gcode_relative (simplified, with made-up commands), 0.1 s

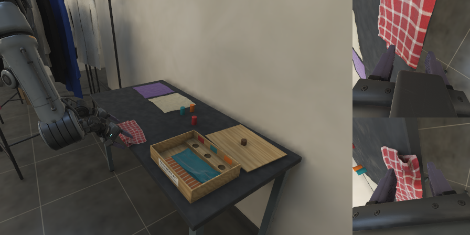R 361 -91 774, 71 1 -71, -71 0 -71, 58. L 360 89 775, 71 0 -71, -71 -1 -71, 58. Base. Camera 86 -971 1402, 48 73 -48, 84 -55 1

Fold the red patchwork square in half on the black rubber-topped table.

T1 G91 G1 X-4.5 Y0.6 Z7.0 A-0.1 B0.7 C0.0 S57.7
T2 G91 G1 X-4.9 Y-0.3 Z7.0 A-0.2 B0.7 C0.0 S58.1
